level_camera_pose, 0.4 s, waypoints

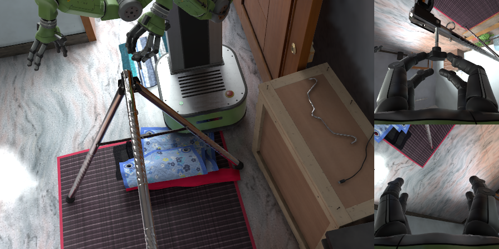R -626 1254 1152, -27 92 -27, -51 -38 -77, 126, tips 18 -74 147, 18 74 147, -18 74 147, -18 -74 147. L -241 1088 1004, -55 65 -53, 70 0 -72, 36, tips 18 25 146, 18 -27 147, -18 -13 143, -18 13 143. Camera 2064, -5 84 55, 100 6 0
R343813538473592473449462423126t500500500i500500500m500500500r500500500 L440772501445565447570500428036t500500500i500500500m500500500r500500500

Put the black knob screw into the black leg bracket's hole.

R343814538 L426779501446564445570498428021t500491498i500514496m500500501r500500501
